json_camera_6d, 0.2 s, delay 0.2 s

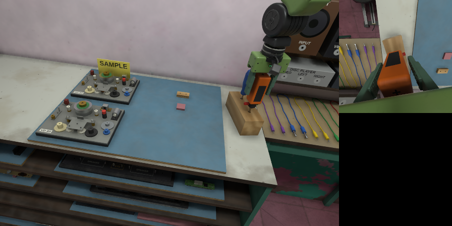R 302 -71 770, -7 78 62, -99 0 -12, 62. Base. Camera 556, 8 -78 -62
{"arm": {"position": [0.302, -0.071, 0.770], "rotation": [0.093, 0.628, -0.773, -0.993, 0.000, -0.119], "gripper": 0.062}, "base": [0.000, 0.000, 0.000]}

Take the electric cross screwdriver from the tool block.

{"arm": {"position": [0.302, -0.071, 0.770], "rotation": [0.093, 0.628, -0.773, -0.993, 0.001, -0.118], "gripper": 0.022}, "base": [0.000, 0.000, 0.000]}
